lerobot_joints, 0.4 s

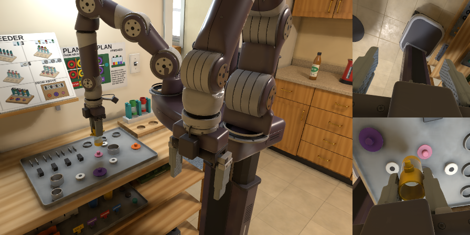R joints 42 42 12 126 -1 0 -47, 281 -387 1033, 1 -1 -100, 11 -99 1, 35. L joints 17 -13 31 127 0 36 0, 280 255 1214, -1 0 -100, 29 -96 0, 94. Torso joints 918. Base. Camera 551 548 1538, -54 -73 -42, -81 58 3
{"right_j1.pos": 41.9, "right_j2.pos": 41.6, "right_j3.pos": 11.7, "right_j4.pos": 125.9, "right_j5.pos": -0.8, "right_j6.pos": -0.3, "right_j7.pos": -47.2, "right_grip.pos": 37, "left_j1.pos": 17.0, "left_j2.pos": -13.5, "left_j3.pos": 31.0, "left_j4.pos": 126.7, "left_j5.pos": -0.2, "left_j6.pos": 36.1, "left_j7.pos": 0.1, "left_grip.pos": 100, "t1.pos": 918.0, "forward.pos": 0.0, "left.pos": 0.0, "turn_left.pos": 0.0}

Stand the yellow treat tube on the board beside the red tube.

{"right_j1.pos": 61.4, "right_j2.pos": 29.6, "right_j3.pos": 19.8, "right_j4.pos": 130.7, "right_j5.pos": -6.0, "right_j6.pos": -0.6, "right_j7.pos": -61.6, "right_grip.pos": 0, "left_j1.pos": 17.0, "left_j2.pos": -7.8, "left_j3.pos": 20.0, "left_j4.pos": 132.7, "left_j5.pos": -0.2, "left_j6.pos": 35.3, "left_j7.pos": 0.2, "left_grip.pos": 100, "t1.pos": 910.7, "forward.pos": 0.1, "left.pos": 0.0, "turn_left.pos": 0.0}
